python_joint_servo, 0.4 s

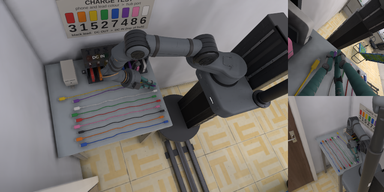R joints 30 -18 78 86 -28 84 -116, 333 -121 20, -82 11 -57, -57 7 82, 15. Torso joints 788. Base. Camera 678 267 960, -27 -32 -91, -94 30 17
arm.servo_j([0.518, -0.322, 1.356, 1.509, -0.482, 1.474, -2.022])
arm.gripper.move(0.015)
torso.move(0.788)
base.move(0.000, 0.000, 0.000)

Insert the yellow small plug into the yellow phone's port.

arm.servo_j([0.517, -0.322, 1.348, 1.517, -0.473, 1.474, -2.020])
arm.gripper.move(0.025)
